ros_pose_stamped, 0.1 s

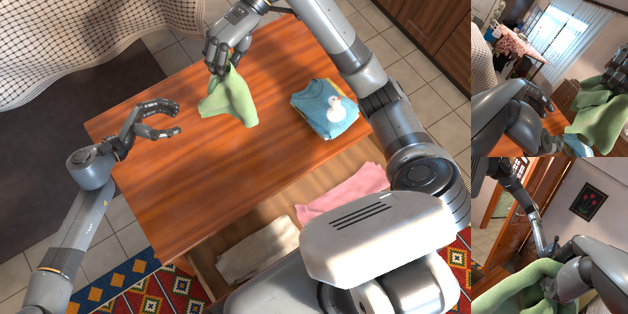R 521 -107 1133, -17 35 -92, -9 93 37, 0, tips 19 41 121, 24 57 125, 6 55 124, -13 49 121. L 540 27 1016, -40 -89 -23, -91 41 0, 41, tips 16 -18 123, 26 -75 124, 6 -76 125, -15 -76 121. Base. Camera 110 117 1834, 31 -18 -93, -53 -85 -1
right_pose: {position: {x: 0.5209, y: -0.1071, z: 1.1331}, orientation: {x: 0.058, y: -0.978, z: -0.183, w: 0.075}}
right_gripper: {position: 0.0000}
right_thumb: {thumb_x: 0.0191, thumb_y: 0.0406, thumb_z: 0.1214}
right_index: {index_x: 0.0244, index_y: 0.0572, index_z: 0.1251}
right_middle: {middle_x: 0.0056, middle_y: 0.0554, middle_z: 0.1244}
right_ring: {ring_x: -0.0127, ring_y: 0.0488, ring_z: 0.1211}
left_pose: {position: {x: 0.5404, y: 0.0273, z: 1.0159}, orientation: {x: 0.425, y: -0.659, z: 0.339, w: 0.521}}
left_gripper: {position: 0.0406}
left_thumb: {thumb_x: 0.0165, thumb_y: -0.0184, thumb_z: 0.1233}
left_index: {index_x: 0.0261, index_y: -0.0754, index_z: 0.1244}
left_middle: {middle_x: 0.0056, middle_y: -0.0756, middle_z: 0.1245}
left_ring: {ring_x: -0.0152, ring_y: -0.0758, ring_z: 0.1212}
base: {forward: 0.0000, left: 0.0000, turn_left: 0.000}

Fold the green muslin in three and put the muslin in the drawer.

right_pose: {position: {x: 0.5208, y: -0.1070, z: 1.1332}, orientation: {x: 0.058, y: -0.978, z: -0.184, w: 0.076}}
right_thumb: {thumb_x: 0.0214, thumb_y: 0.0660, thumb_z: 0.1090}
right_index: {index_x: 0.0224, index_y: 0.0354, index_z: 0.1151}
right_middle: {middle_x: 0.0056, middle_y: 0.0454, middle_z: 0.1194}
right_ring: {ring_x: -0.0129, ring_y: 0.0489, ring_z: 0.1209}
left_pose: {position: {x: 0.5381, y: 0.0047, z: 1.0164}, orientation: {x: 0.419, y: -0.654, z: 0.342, w: 0.528}}
left_gripper: {position: 0.0417}
left_thumb: {thumb_x: 0.0166, thumb_y: -0.0184, thumb_z: 0.1233}
left_index: {index_x: 0.0261, index_y: -0.0761, index_z: 0.1244}
left_middle: {middle_x: 0.0056, middle_y: -0.0757, middle_z: 0.1245}
left_ring: {ring_x: -0.0150, ring_y: -0.0759, ring_z: 0.1212}
